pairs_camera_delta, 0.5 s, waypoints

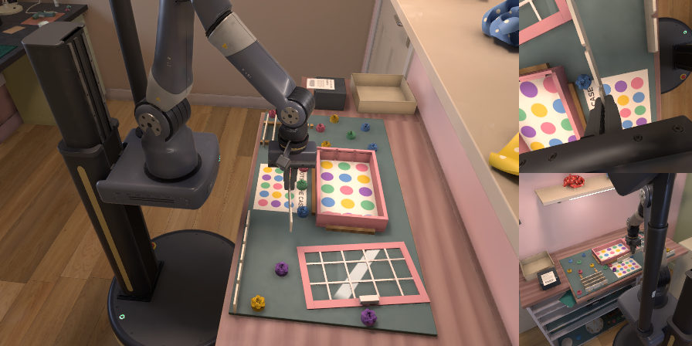R 75 28 938, -1 75 66, -100 -2 1, 3. Base. Camera 734, 0 -75 -66

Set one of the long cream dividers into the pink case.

position x=+181 y=-37 z=+41 rotation rx=+1.1 ry=+3.4 rz=+3.1 grip=+1 | base forward=+0 left=+0 turn_left=+0.0
